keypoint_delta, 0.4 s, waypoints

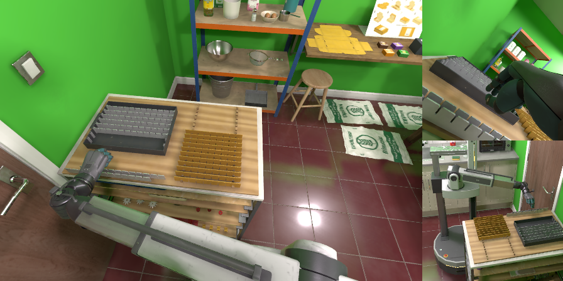R -414 684 417, 5 80 59, 8 -60 80, 3, tips 16 40 120, 23 58 122, 6 58 122, -8 31 77, -18 32 69. Base. Head 10 53. Camera 1669, 0 80 60, 100 0 0

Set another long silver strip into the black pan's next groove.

R488538453507485521509475523t500496501i500501500m500501501r500501501l500501502 B500499500
